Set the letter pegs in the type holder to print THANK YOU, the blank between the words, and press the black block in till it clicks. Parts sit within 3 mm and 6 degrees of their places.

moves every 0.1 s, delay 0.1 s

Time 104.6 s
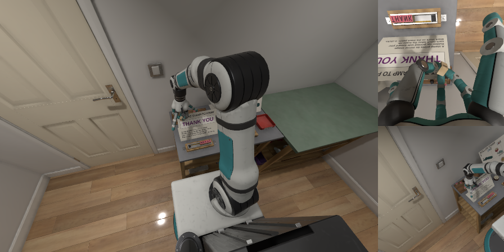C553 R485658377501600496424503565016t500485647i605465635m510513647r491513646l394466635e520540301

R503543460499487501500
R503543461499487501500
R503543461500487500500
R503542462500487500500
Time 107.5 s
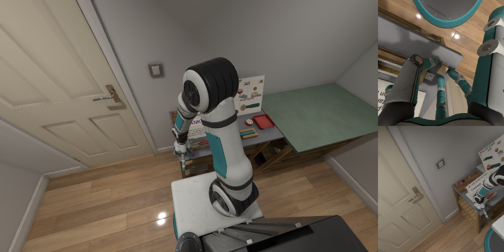C553 R488702339503600496403504525035t500475647i612464630m515520647r485521646l387463629e509546307

R501499496501513501500
R502499496502524501500
R502499497502534501500
R501499499502539501500
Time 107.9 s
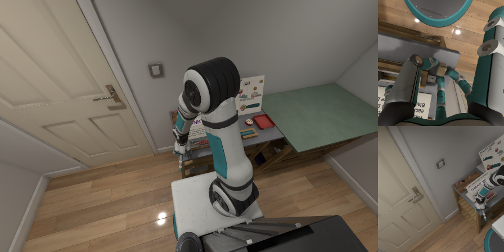C553 R488702338502600497410503543035t500475647i612464630m515520647r485521646l387463629e510546306

R501499499502538500500t500503500i501500499m499499500r501499500
R501499499502529500500t500506500m497496500r503496500
R501499499502518500500
R501499499501508500500t500506500m497496500r503496500
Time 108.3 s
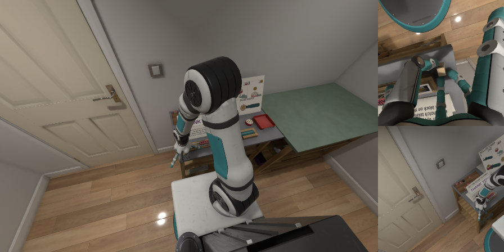C553 R488702338500600499443501582032t500478647i611464631m515519647r485520646l387463629e510545305

Ri502499498m497496500r503496500
Rt500502499m499499500r501499500
R500499500500500501500t500503498i501500499m498498499r501498499l503501503
Rt500504498i499500501r502498499l505501504
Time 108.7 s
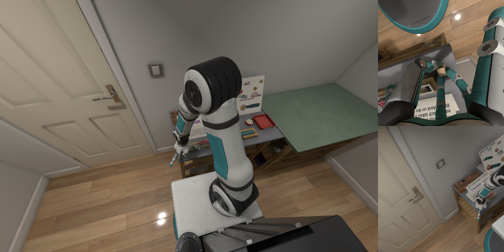C553 R488702337500600500450500586022t500482647i611464631m512516647r488516647l387463629e510545305

Rm498498499l506502505
R502499500i499500501r502497499
R503496502l503501502
R504491505500499500500t500502499i499500501l502501502
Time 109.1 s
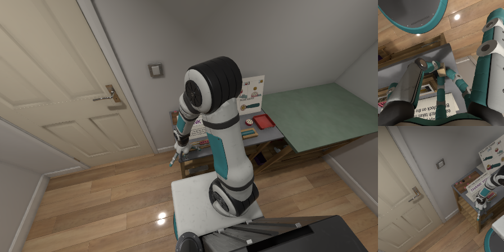C553 R488702338500600500450500586021t500484646i610464632m511515647r488517647l393465634e510545305

R508485511500498500500
R514482517500497500500
R524483524500497500500
R533487529500497500500
